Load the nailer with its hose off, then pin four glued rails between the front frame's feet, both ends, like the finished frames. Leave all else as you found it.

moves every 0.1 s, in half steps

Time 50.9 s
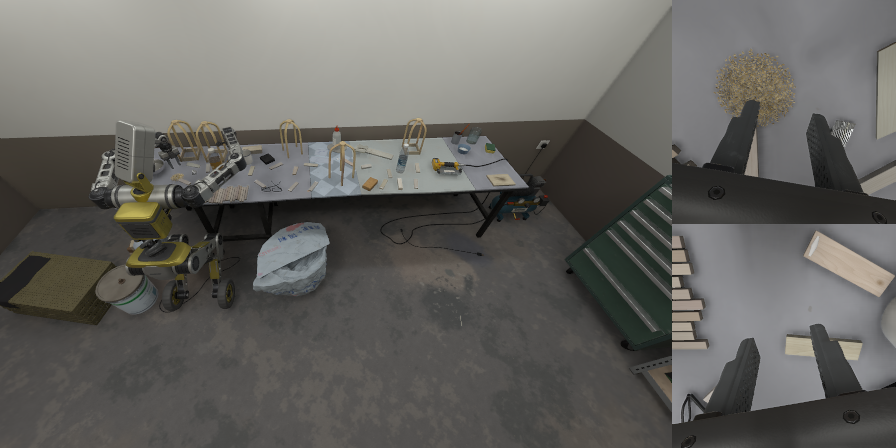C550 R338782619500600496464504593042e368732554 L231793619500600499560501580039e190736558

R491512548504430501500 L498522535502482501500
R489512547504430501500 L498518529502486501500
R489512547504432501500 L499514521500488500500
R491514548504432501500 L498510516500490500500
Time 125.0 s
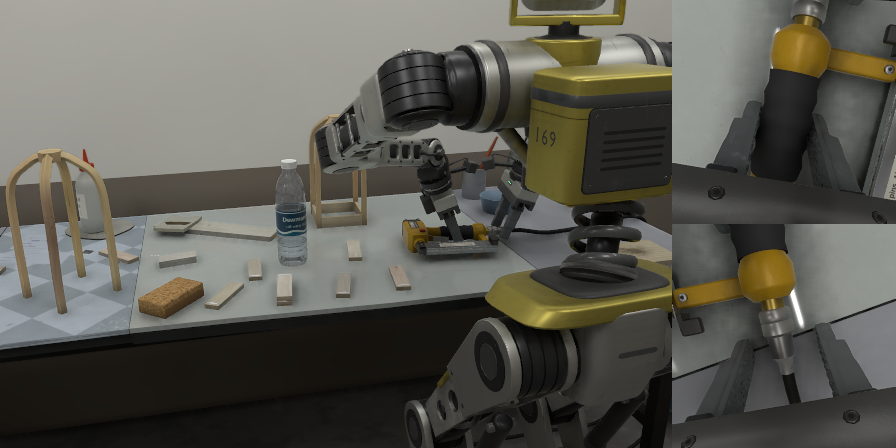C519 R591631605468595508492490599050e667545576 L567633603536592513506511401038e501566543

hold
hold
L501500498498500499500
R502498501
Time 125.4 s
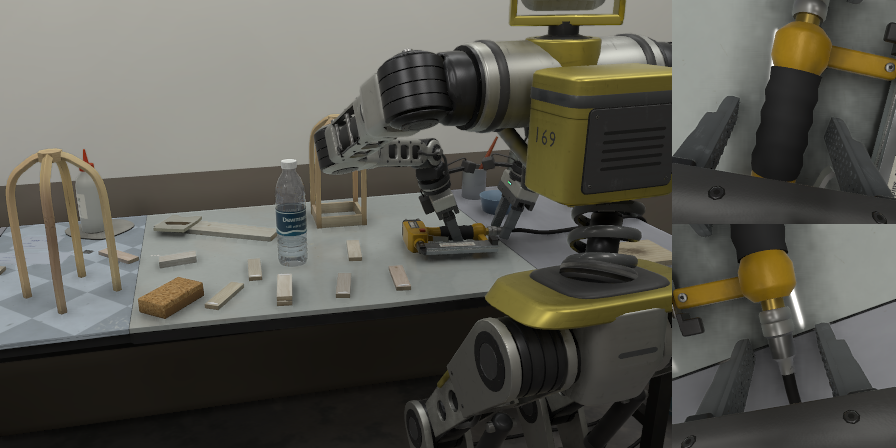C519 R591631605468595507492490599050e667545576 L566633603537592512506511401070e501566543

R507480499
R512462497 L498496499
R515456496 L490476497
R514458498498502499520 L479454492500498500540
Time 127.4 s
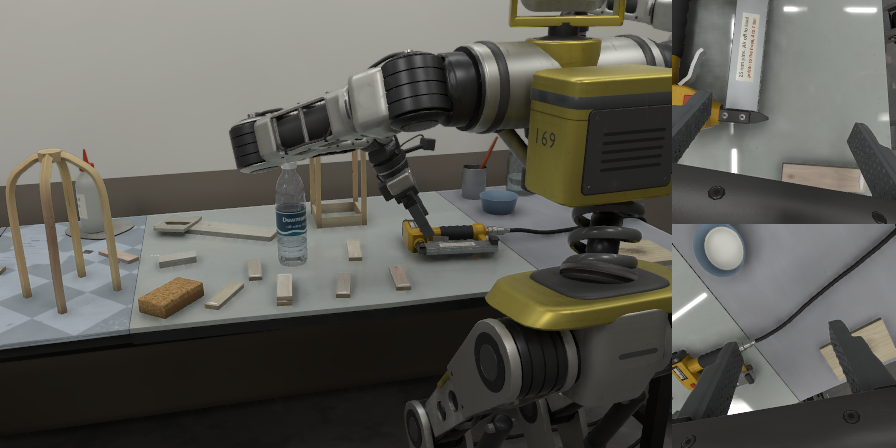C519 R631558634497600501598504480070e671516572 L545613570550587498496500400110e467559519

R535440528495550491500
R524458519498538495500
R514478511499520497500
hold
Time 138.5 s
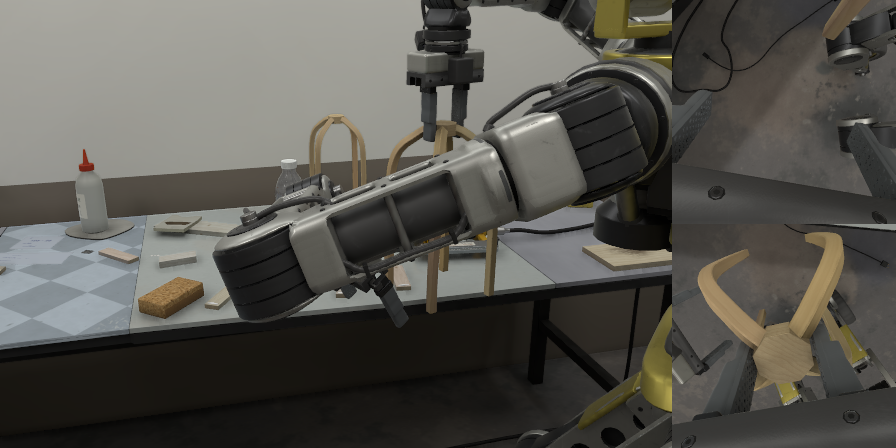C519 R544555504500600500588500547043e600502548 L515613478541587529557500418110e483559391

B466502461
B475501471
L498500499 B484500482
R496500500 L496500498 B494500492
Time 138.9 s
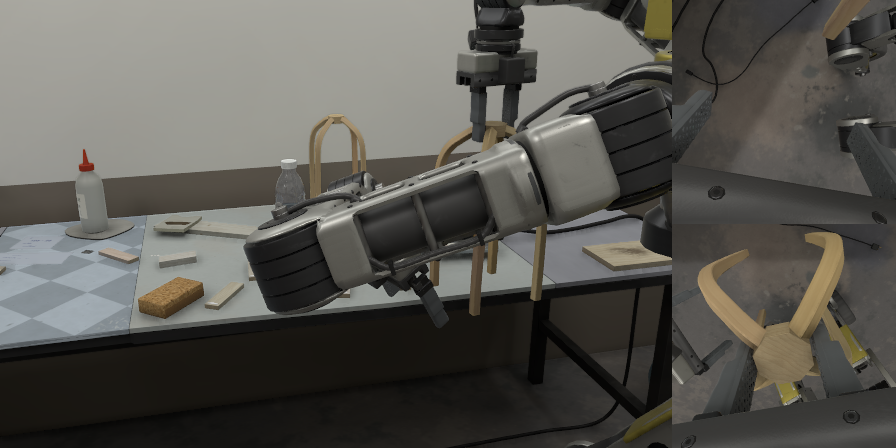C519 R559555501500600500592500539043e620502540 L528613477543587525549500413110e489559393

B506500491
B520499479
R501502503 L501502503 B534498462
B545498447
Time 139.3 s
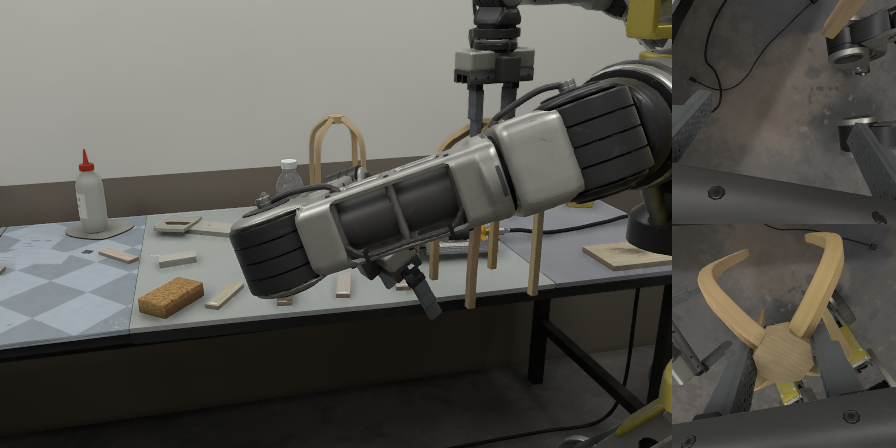C519 R559555508500600500594500533043e622502544 L526613487545587522544501410110e482559406

L501502503 B553497437
B558497432
B559496430
B557496432
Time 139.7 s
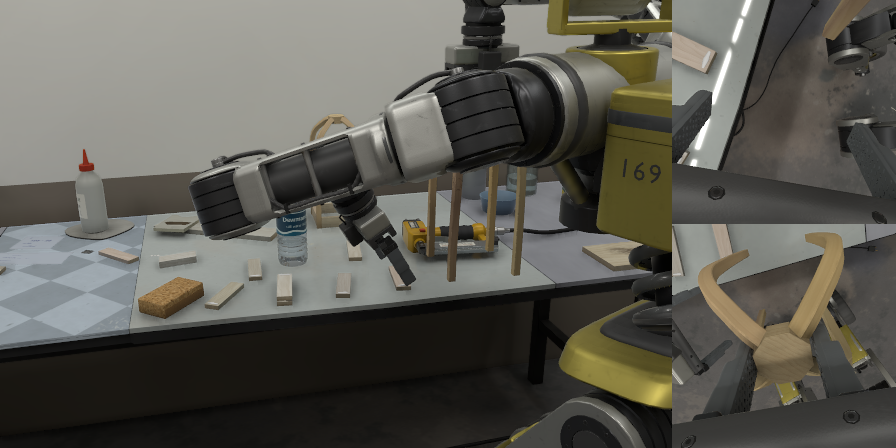C519 R560555534500600500599500514043e629502556 L524614519548587513525500403110e464559449

B552497439
B543498449
B532499462
B518499478
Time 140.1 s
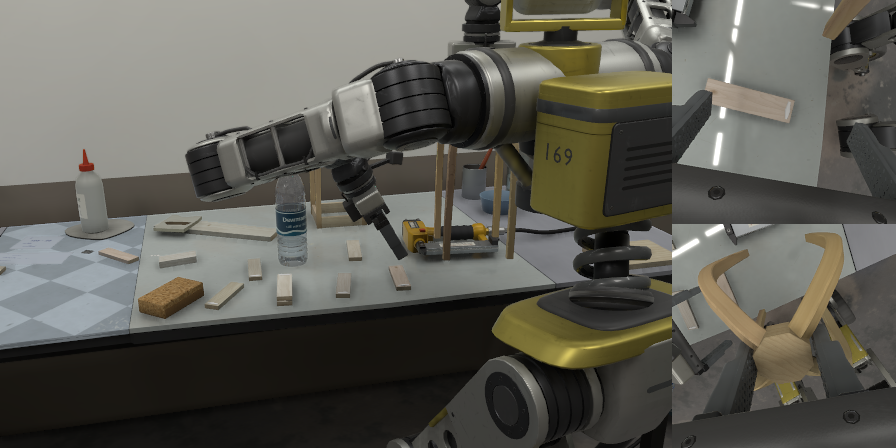C519 R565555554500600500600500498043e636502565 L527614545550587505509500400110e457559485

R499498497 L499498497
hold
hold
hold
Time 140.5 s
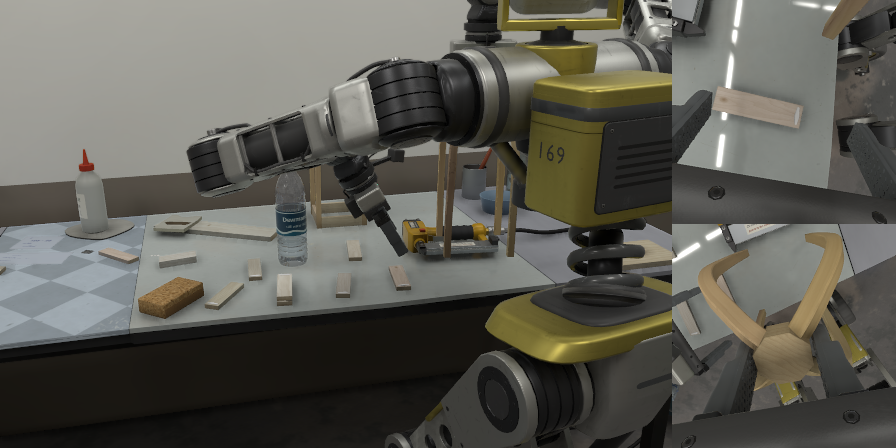C519 R565555555500600500600500497043e637502566 L527613547550587504508500400110e457559487

hold
hold
R510518489500502500500 L504518506
R518536477500504500500 L506538514500502500500
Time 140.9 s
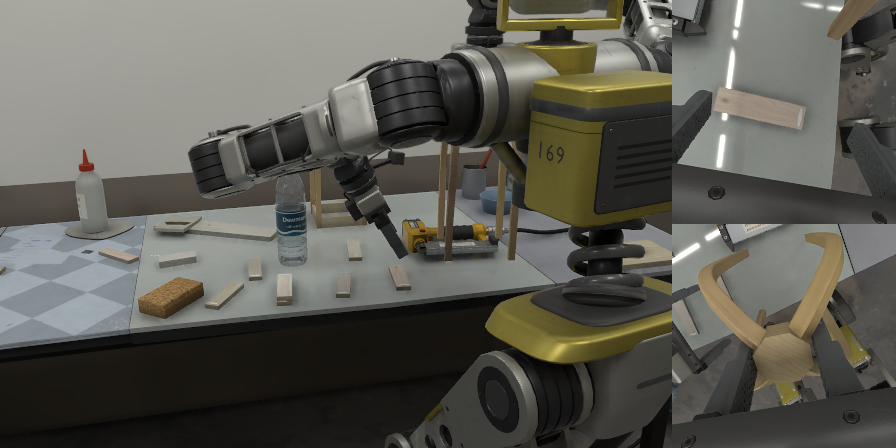C519 R567558554500600500600500496043e637503566 L528616548550587504508500400110e457560487

R516546481500504500500 L509556522
R507544490 L510562525500504500500
R502542496 L506560519
R501536498 L503550512
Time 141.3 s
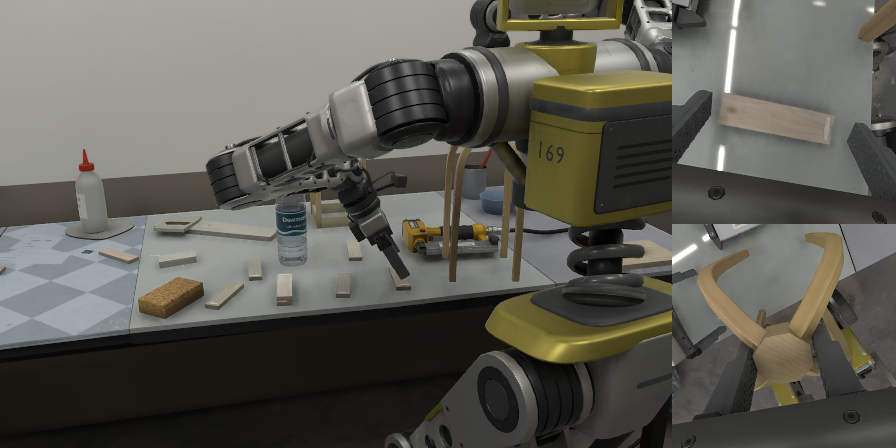C519 R568567552500600500600500495043e638506567 L529629552550587503506500400110e462566492

R500520500 L502538505
L501528503
L500516500
L500506500500500500460
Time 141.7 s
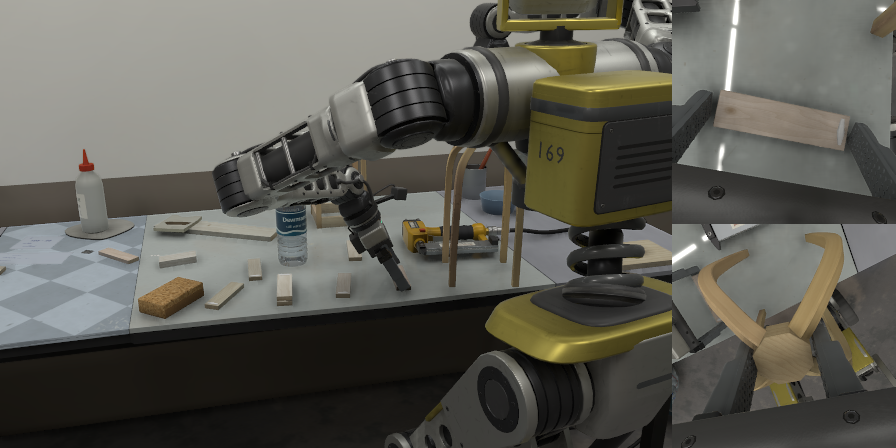C519 R568569552500600500600500495043e638508568 L530634553550587503506500400110e464569492

L500500500500500500460
L500500500500500500460
L500500500500500500490
L500500500500500500490
L500500500500500500490
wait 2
L500496500
L498474499499506502500
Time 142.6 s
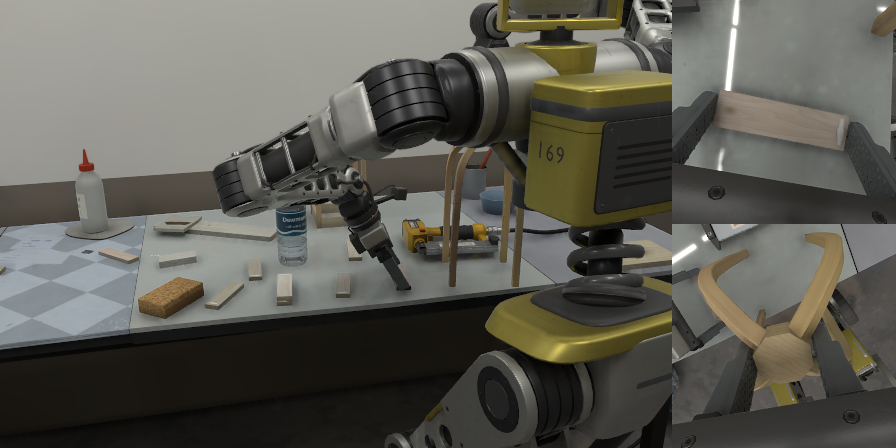C519 R568569552500600500600500495043e638508568 L530634553550587503506500400103e464568492

L496454498502514505500
L490462497505534513500
L485482495506556523500
L482494496509568527500
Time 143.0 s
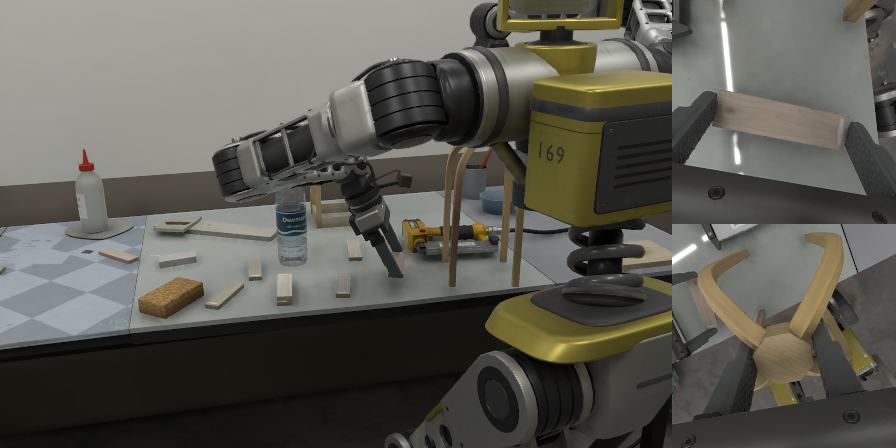C519 R568569552500600500600500495043e638508568 L528626552541591494481502402103e464563497

L479496497511570528500
L480498499513572524500
L484498501516572521500
L486498502520572519500
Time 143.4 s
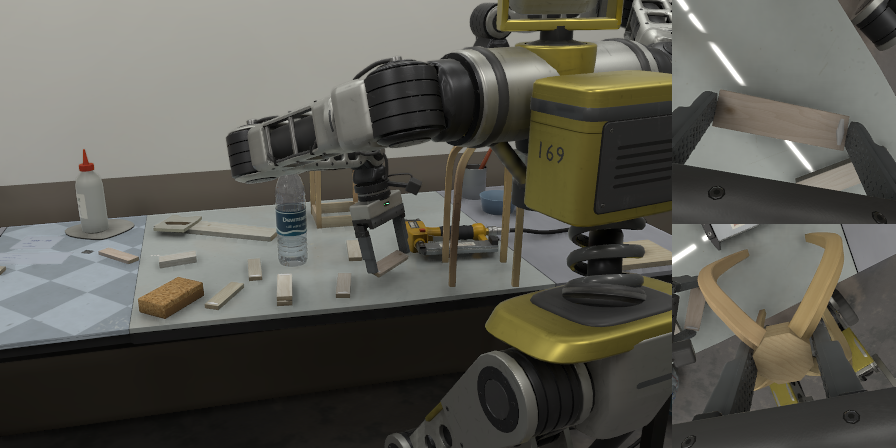C519 R568569552500600500600500495043e638508568 L524626552518598488433503426103e468559504

L488500503521572517500
L492500503522572513500
L494500504524572510500
L495500506526572506500e486482493
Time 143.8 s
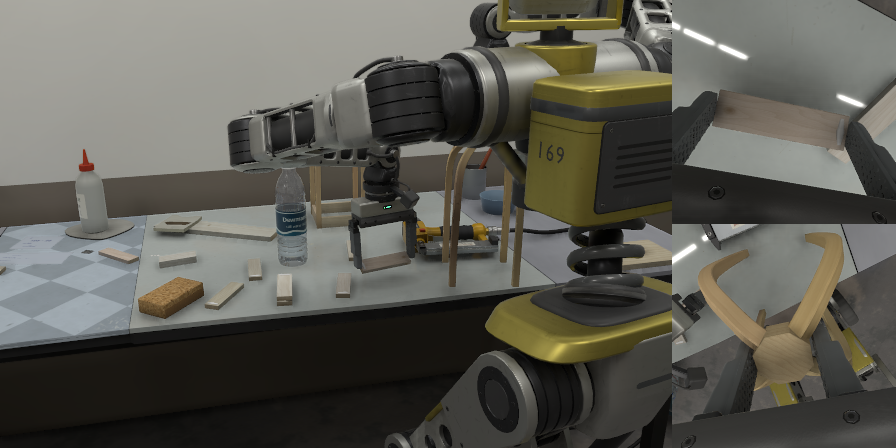C519 R568569552500600500600500495043e638508568 L522626552504600499404503472103e468555505

L499502506528570502500e482484487
L505500507529570496500
L511500505530570493500
L513500504531570491500
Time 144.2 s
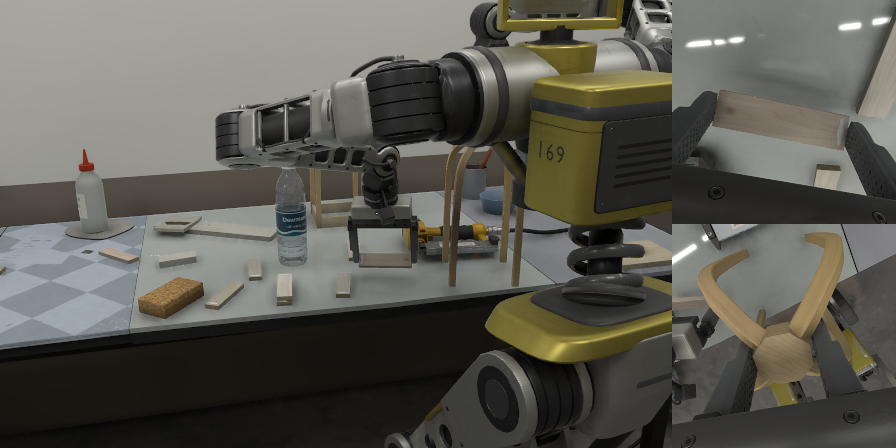C519 R568569552500600500600500495043e638507568 L522626554509598518403504525103e463553501

L514500503531568486500
L516500503529568481500
L519502503529566476500
L521502499525558472500e482494473
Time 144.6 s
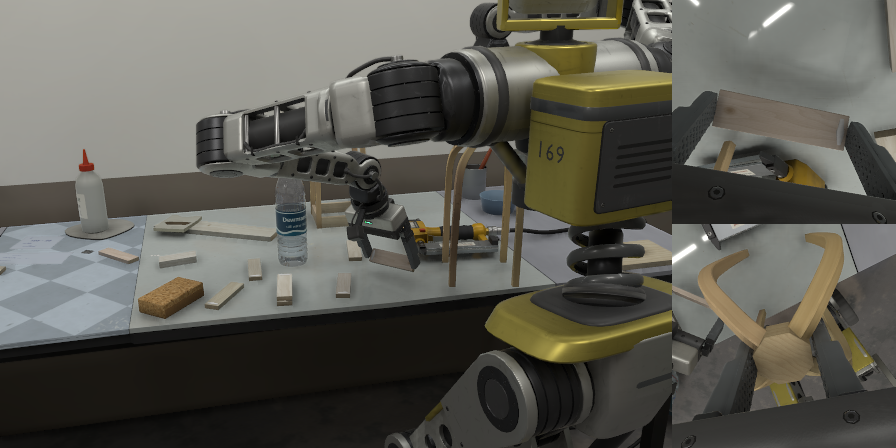C519 R568569552500600500600500495043e638507568 L526626554534590529428504570103e457554492

L521500499521550470500e487496480
L518498500519544469500
R500500500 L519500498518542469500e502550472
L519500498516542468500e514576467
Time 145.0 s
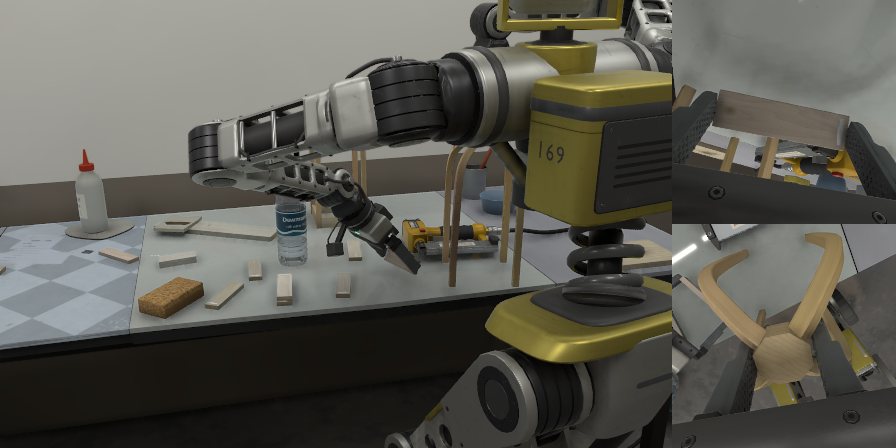C519 R568569552500600500600500495043e638508568 L530626554562575525457506590103e456558487

L521500494517544466500e529588472
L524500492517548461500e540580491
L532506493515542465500
L544514497511526478500
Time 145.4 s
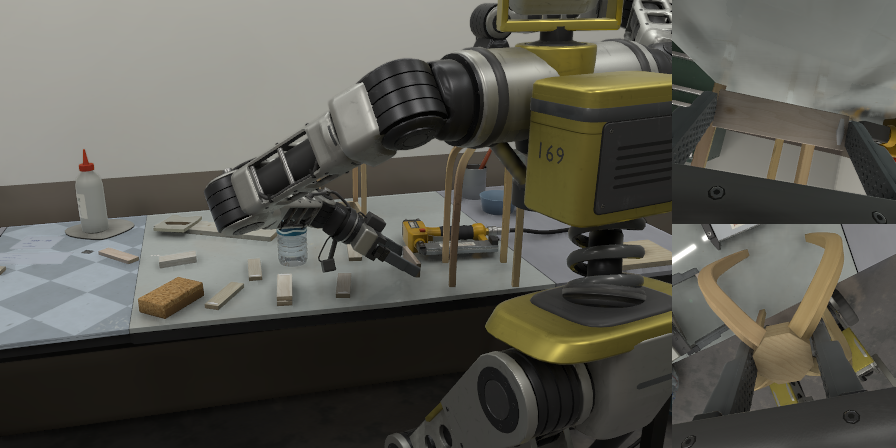C519 R568569552500600500600500495043e638508568 L535627553584553508489502599103e464574485

L543516499506510492500
L522510500
hold
hold
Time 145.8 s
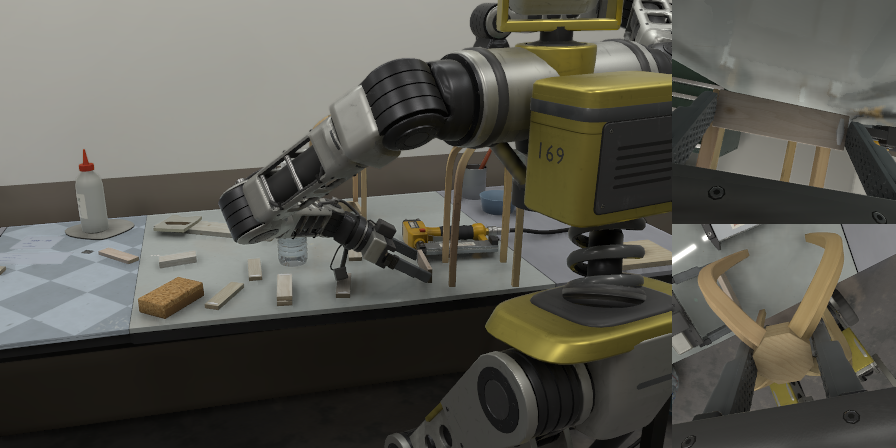C519 R568569552500600500600500495043e638508568 L541629553586550506493500600103e467577487

L500500500500502500500
hold
hold
L511504501
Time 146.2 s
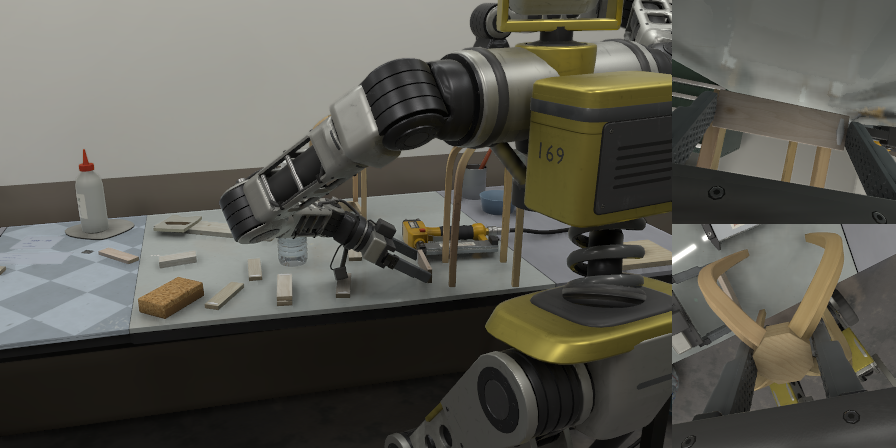C519 R568569552500600500600500495043e638508568 L541629553586550505494500600103e467577487

L521510502
L520516501
L512518499
L505512498
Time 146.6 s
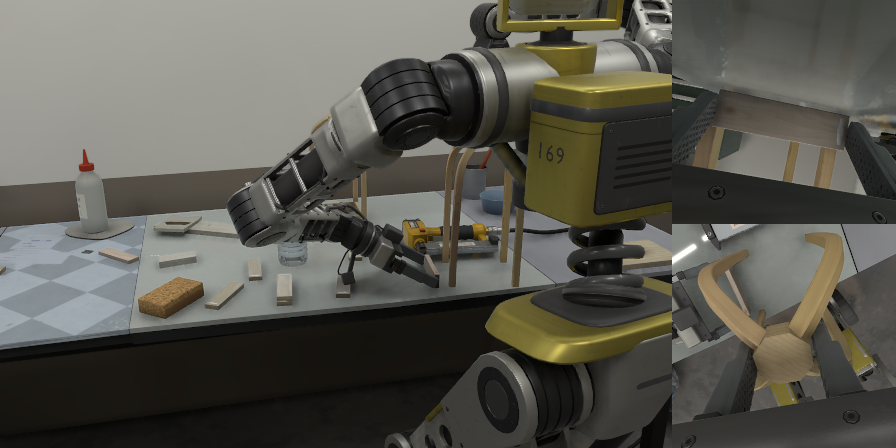C519 R568569552500600500600500495043e638508568 L544632553586550505494500600103e470579489

L503504499500500500510
hold
hold
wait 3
L497496501
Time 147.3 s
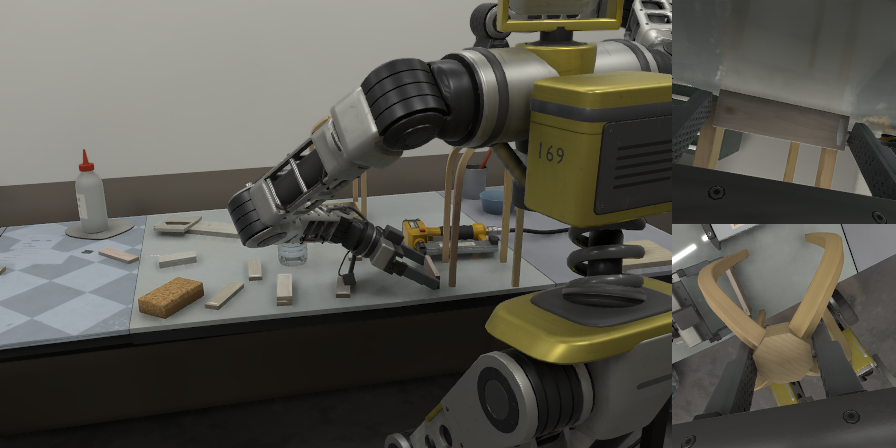C519 R568569552500600500600500495043e638508568 L545632553586550505494500600110e470579489

L481482502500500504500
L471468504499500511500
L488468512499500529500
L511472519499500544500
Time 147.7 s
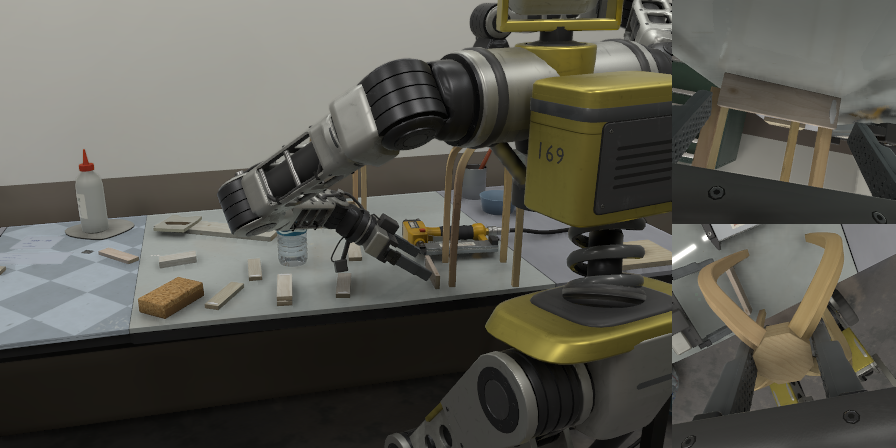C519 R568569552500600500600500495043e638508568 L541627554581559504494500600110e466573490

L517476520500500542500
L512484517498498532460
L505492509498498517460
L501498503499500506460
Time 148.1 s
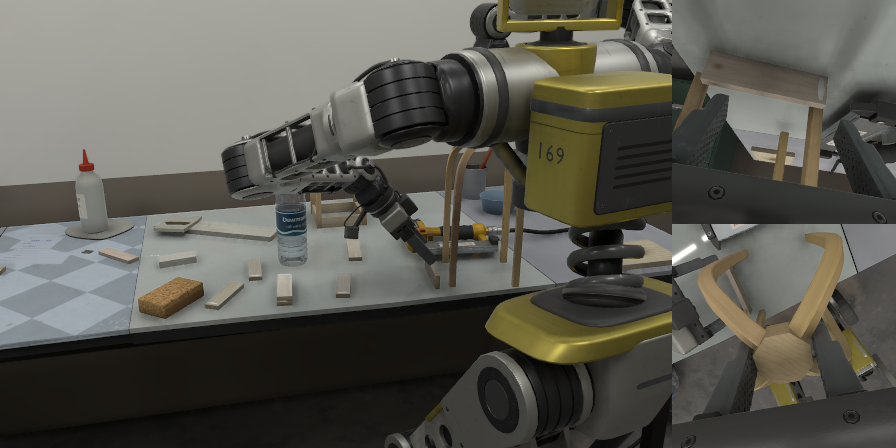C519 R568569552500600500600500495043e638508568 L544623558565576504494500600071e466564499

L501500498499500502460
L502500501500500500466
L500500500
hold
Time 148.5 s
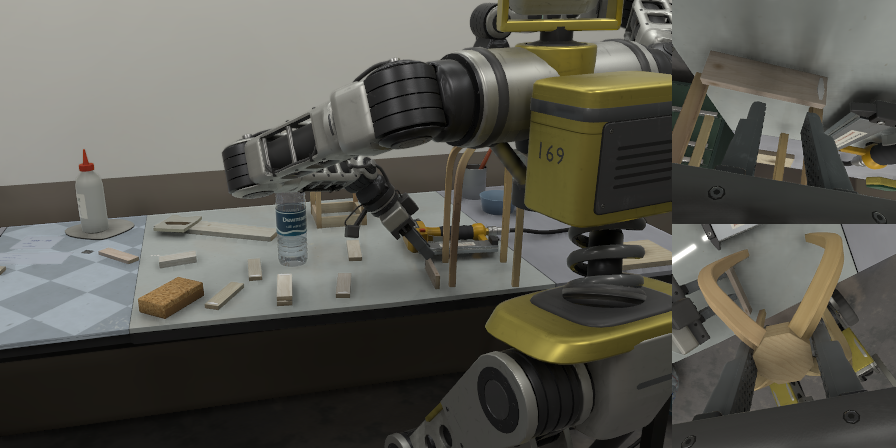C519 R568569552500600500600500495043e638508568 L544624558564577504494500600030e467564499

hold
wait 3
L501500498
hold
L503500499
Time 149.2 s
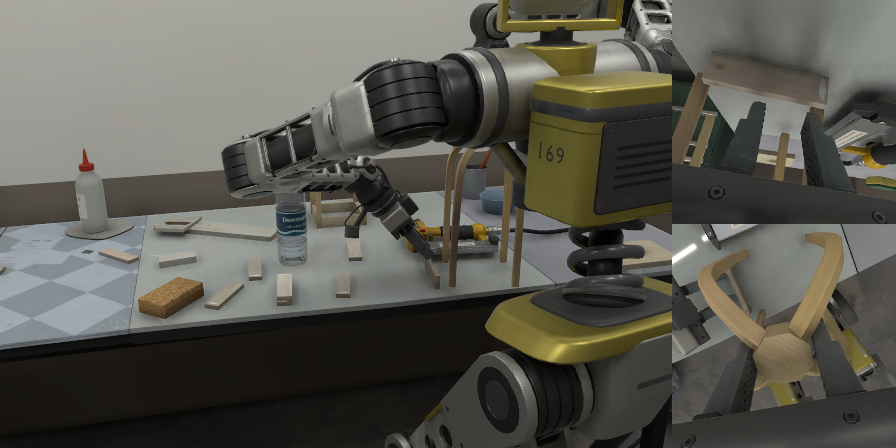C519 R568569552500600500600500495043e638508568 L544624557564577504494500600030e466564499

hold
hold
R486500497
R471500495
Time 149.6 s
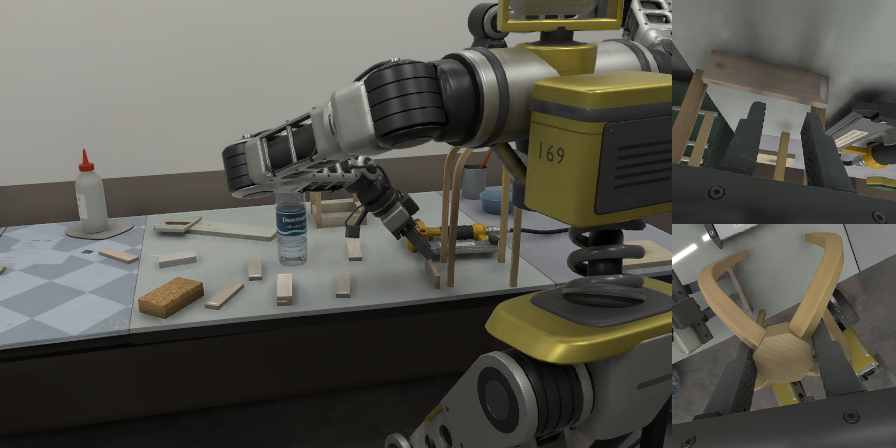C519 R566569551500600500600500495043e637508568 L544624557564577504494500600030e467564499

R468500498500498500500
R472500502
R483500507
R493500510500496500500
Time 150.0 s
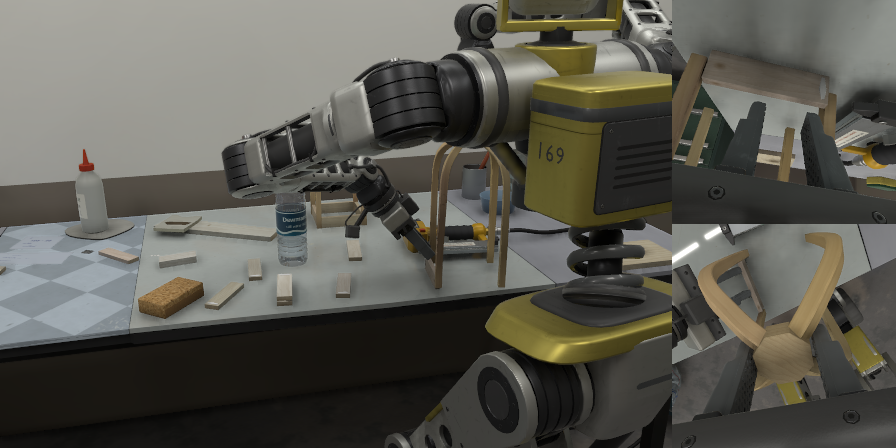C519 R561569552500600500600500496043e631507569 L544624557564577504494500600030e467564499

R497500510500494500500
R496500507500492500500e498496499
R495500506502492501500
R495500506502492501500
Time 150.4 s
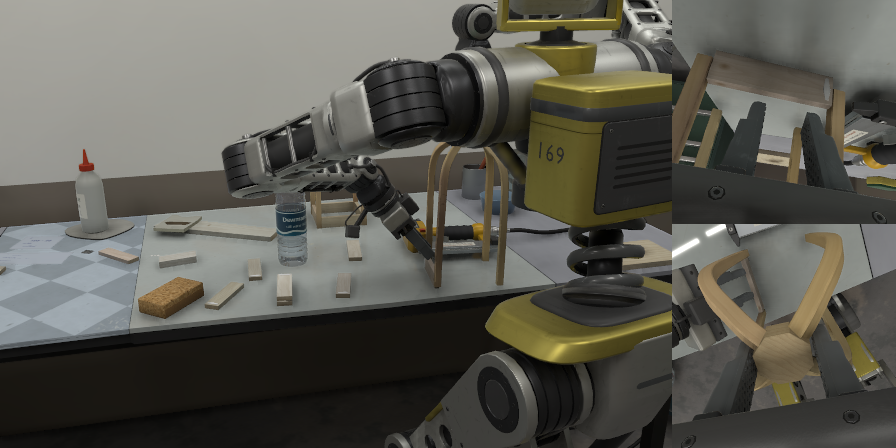C519 R560569554500600501600500502043e631507569 L544624557564577504494500600030e467564499

R497500505500490500500
R496500507500492500500
R496504509500496500500
R497508510
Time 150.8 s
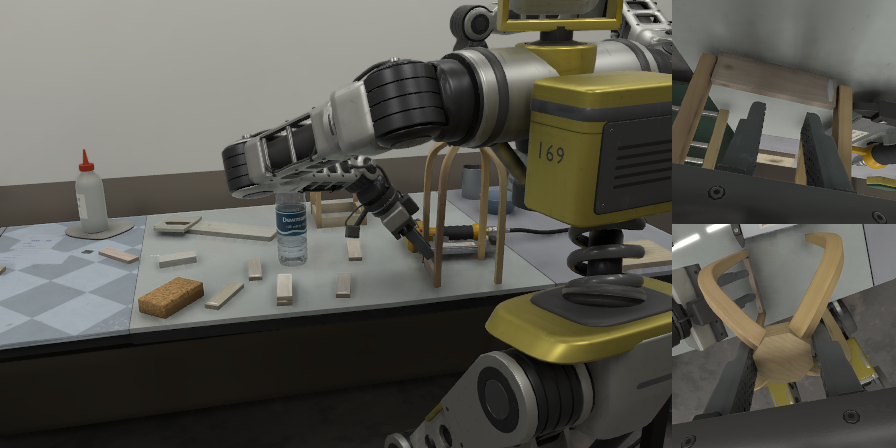C519 R560570555500600500600500506043e630508569 L544624557564577504494500600030e467564499

R501512507 L509506500
R502512505 L515512501500502500500
R501508503 L513516500
R500504500500500500527 L506516501
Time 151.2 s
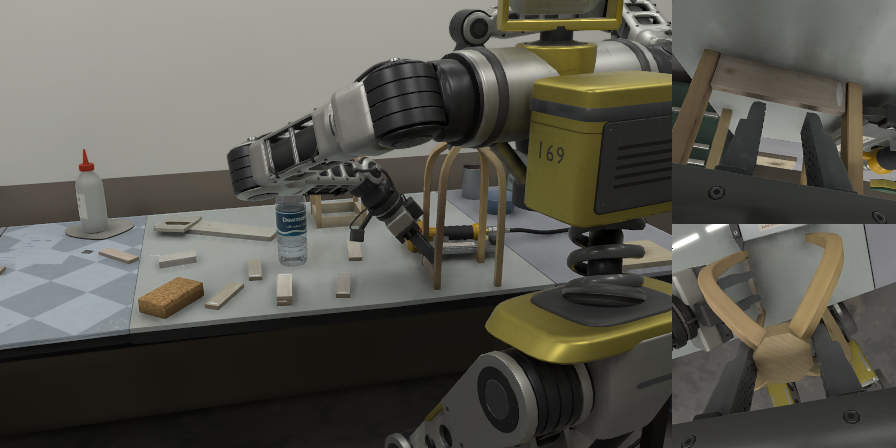C519 R560571556500600500600500506043e630509570 L547626557564577503495500600030e468565500

L502514501
L497512501
hold
R499496502
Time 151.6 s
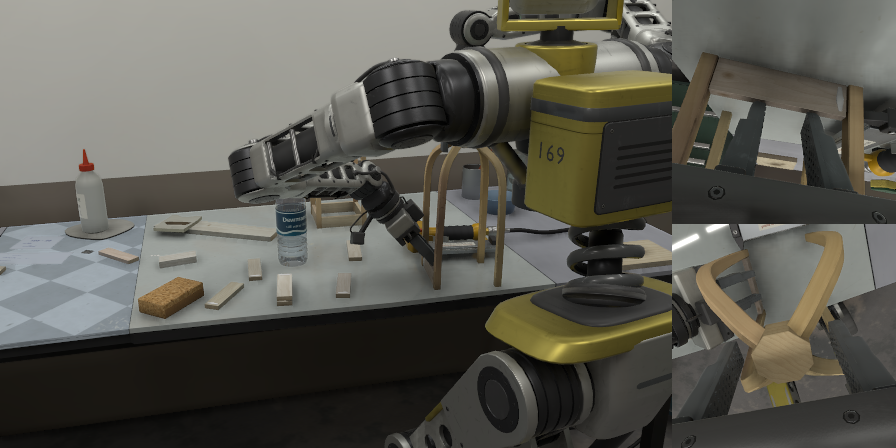C519 R560572556500600500600500506070e630509570 L547627557565576503495500600030e469566500

R499474502
R500452504499502502540
R497450525496518507500
R493458550494536513500
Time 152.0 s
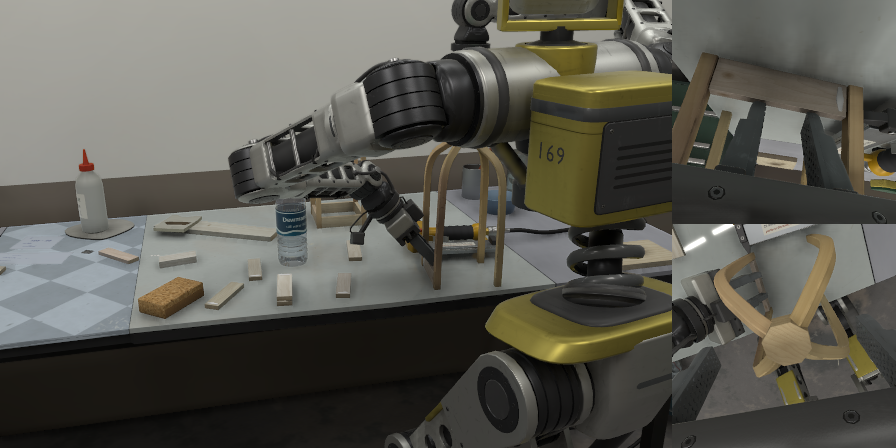C519 R559563560496600499600504497110e632507569 L547627557565576503495500600030e469566500

R493474570491550518500
R493488579489558522500e538512496
R493502583489560523500e532516498
R490512584487560522500e526522502
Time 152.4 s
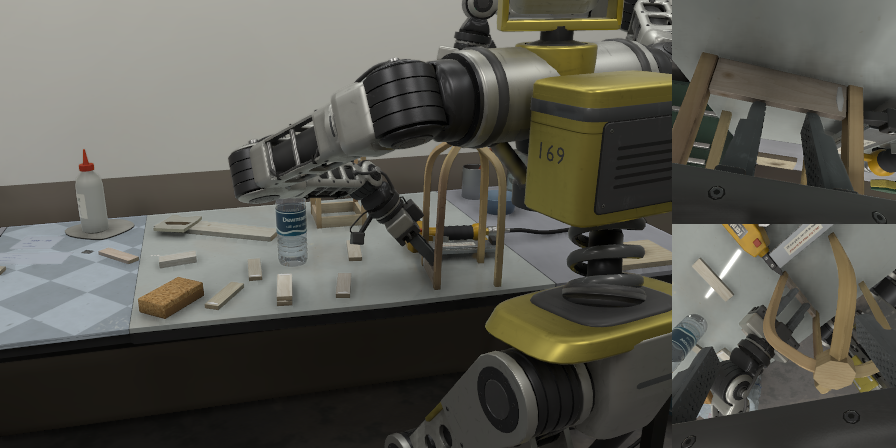C519 R557561576479598496588517456110e639509568 L547627557565576503495500600030e469566500

R488534583485560522500
R486556582481558522500
R486576578479556521500
R486588573480554519500
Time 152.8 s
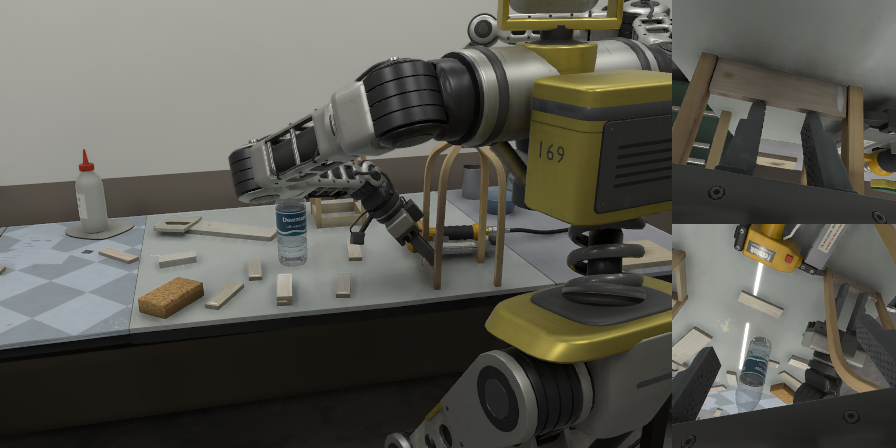C519 R555574593463593494558518421110e642519570 L547627557565576503495500600030e469566500

R483598563479550516500
R479604552479546512500e479550512
R473610532479542506500
R468612516480538499500
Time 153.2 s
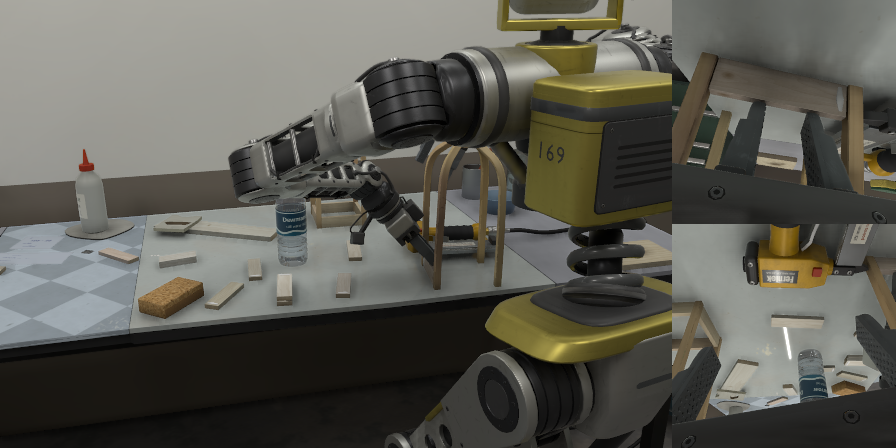C519 R550596603454589494527507404110e638530572 L547627557565576503495500600030e469566500

R468612502480534495500
R469608496482530496500
R476592495487522496500e457540501
R482572496491514496500
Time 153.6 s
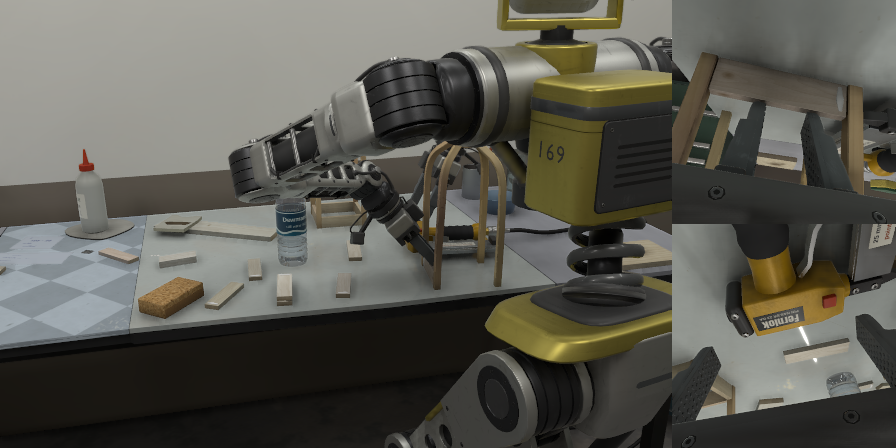C519 R544617603456590491508494400110e627541574 L547627557565576503495500600030e469566500

R489550499496508498500
R498538499
R500520500
R498508499500498500489
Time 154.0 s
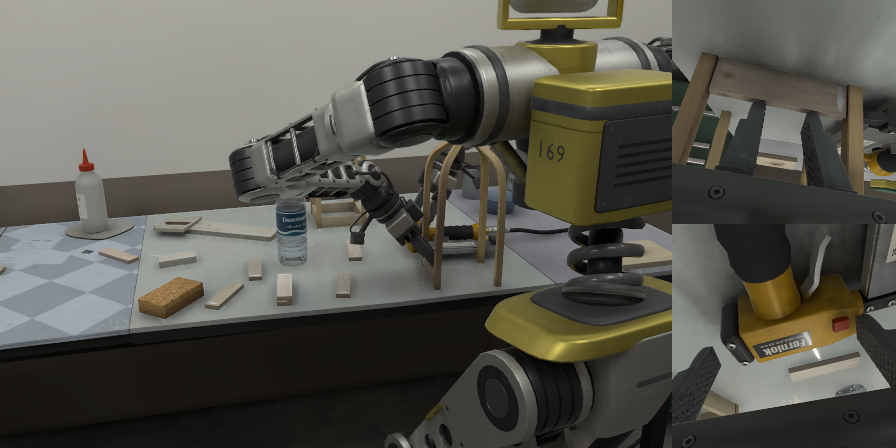C519 R543624602456590491505493400109e624546573 L547627557565576503495500600030e469566500

R498500504
R501500507500500500485
R500500509
hold
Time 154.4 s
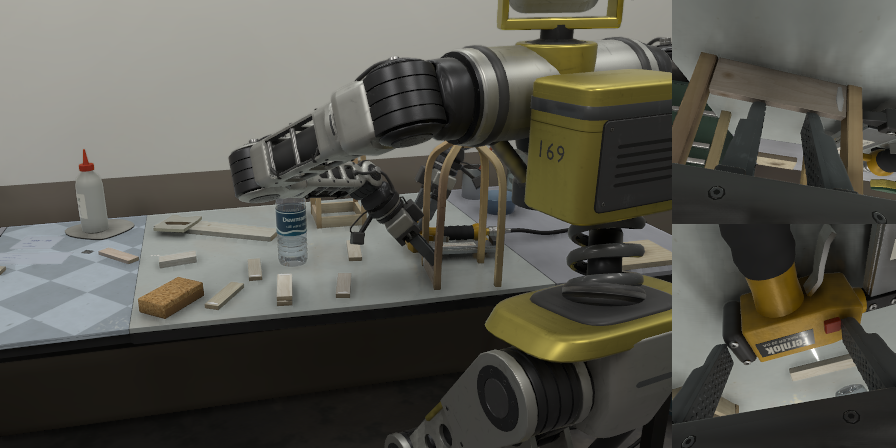C519 R543624603457590490506492400088e623546573 L547627558565576503495500600030e469566500

R500500504
R500500504502500501495
hold
R500500504503500499522
hold
R499500502502500501500
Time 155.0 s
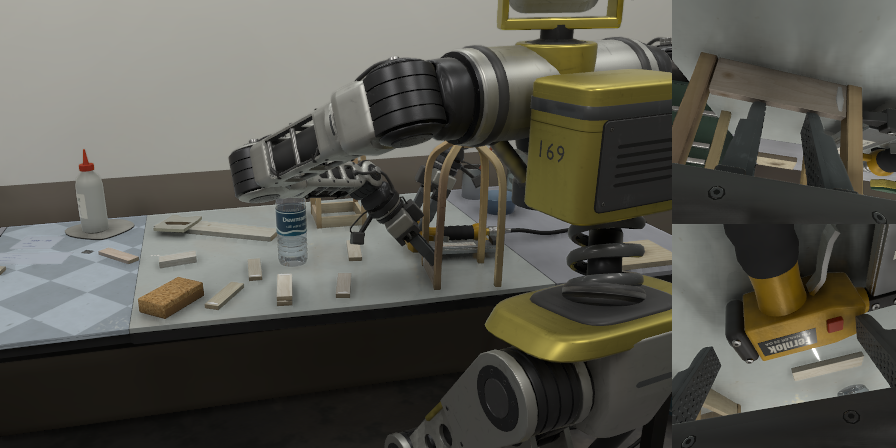C519 R543624603457590491506493400110e623546573 L547627558565576503495500600030e469566500

hold
R502498501
R506488501503496504500 L497512501
R514478503506494510500 L496512503
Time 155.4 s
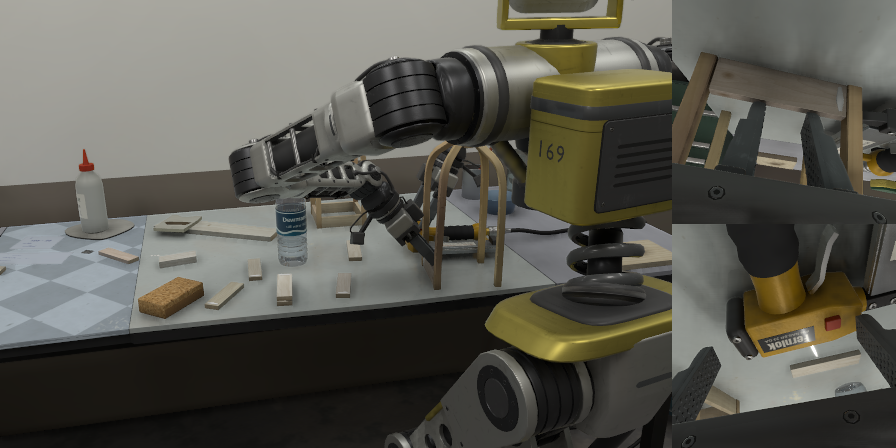C519 R544622603455589492507495400110e625546573 L547627558565576503495500600030e469566500

R526484502509488518500 L497512505
R534498503512486521500
R525506503509490513500
hold
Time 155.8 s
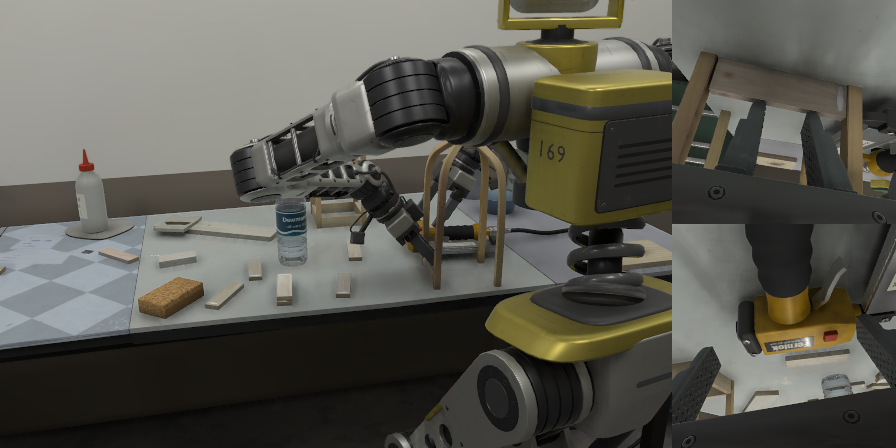C519 R550621604446584494515503401110e636547572 L547627558565576503495500600030e469566501

R498500499
hold
R500504500
R502522501501498503500
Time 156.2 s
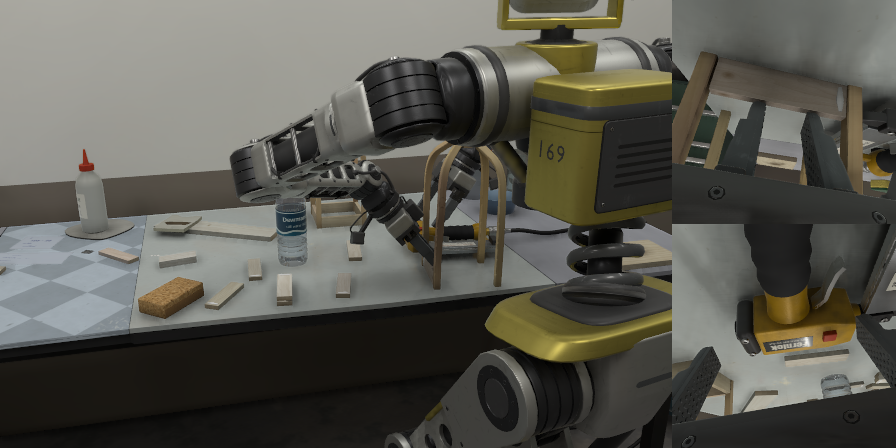C519 R550622604446584494515503401110e636547572 L547627558565576503495500600030e469566501

R504540502
R504548502
R499542502
R500526500e494508499
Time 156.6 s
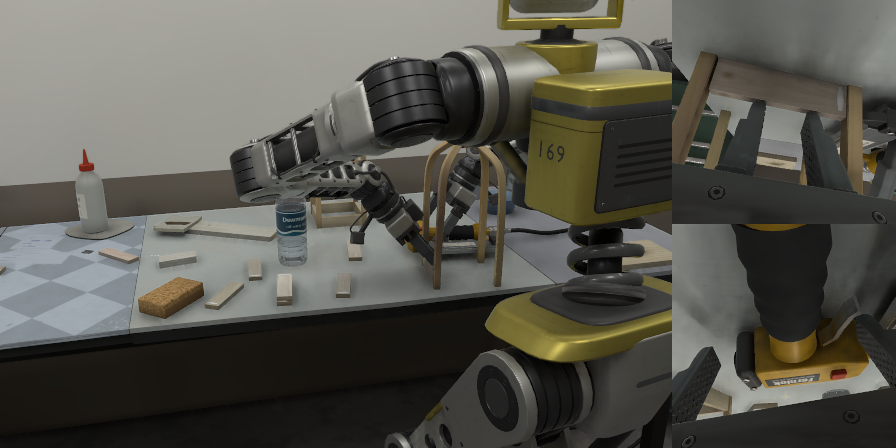C519 R550631604445583494516503401110e634553571 L547627558565576503495500600030e469566501

hold
hold
hold
R498502499 L496510505
R497502496500500500481
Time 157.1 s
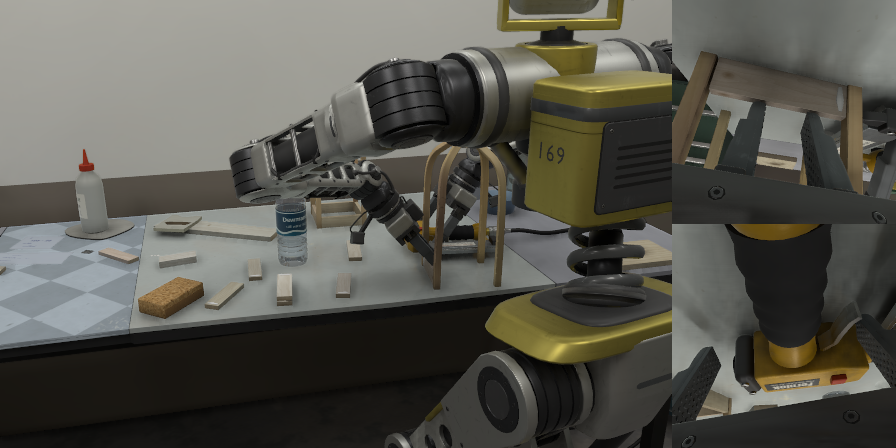C519 R550631604445583494516503401110e634553571 L547627558565576503495500600030e469566501

R497502496 L497510505
R499502497500498500480
R501502498500496500500
hold
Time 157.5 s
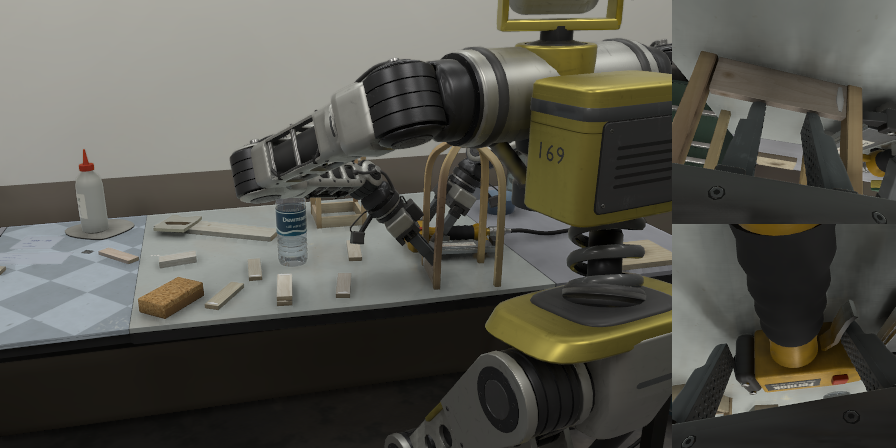C519 R550631604445583495516504401086e634553571 L547627558565576503495501600030e469566501

R499502493500494500500
hold
R498502495499500502490 L496510503
R498502495499502502510
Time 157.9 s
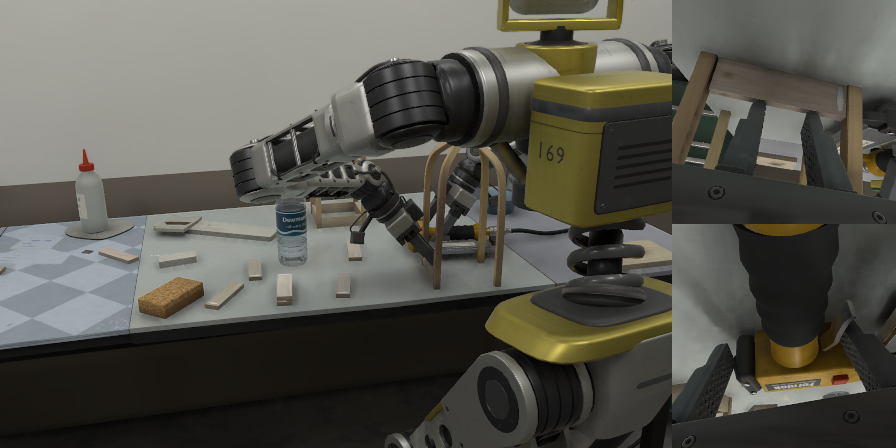C519 R550631604444583495516504401087e634553571 L547627558565576503495500600030e469566501

R498502495497504501505 L496500500
R499498502500502500514 L487490498
R500474500 L465476499
R504450502501498498500 L439468497501500503540
